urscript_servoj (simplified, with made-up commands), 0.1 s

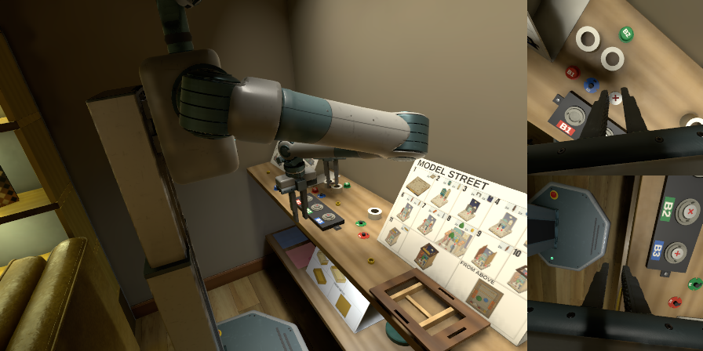R joints 72 7 -113 125 60 -81 31, 321 28 89, 1 0 -100, 100 5 1, 24. L joints 66 40 -92 108 -121 83 -57, 551 214 86, 9 9 -99, 77 -63 1, 23. Torso joints 830. Base. Camera 21 -786 652, 21 89 -41, 95 -29 -14
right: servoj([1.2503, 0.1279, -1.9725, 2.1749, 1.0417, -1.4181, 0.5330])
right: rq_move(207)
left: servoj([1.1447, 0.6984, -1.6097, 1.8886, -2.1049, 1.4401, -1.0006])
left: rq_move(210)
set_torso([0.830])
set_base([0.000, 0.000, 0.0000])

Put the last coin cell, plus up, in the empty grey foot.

right: servoj([1.1817, 0.1173, -2.0101, 2.3287, 0.9564, -1.5139, 0.7328])
left: servoj([1.0388, 0.7955, -1.5706, 2.0842, -2.1506, 1.5290, -0.5105])
left: rq_move(229)
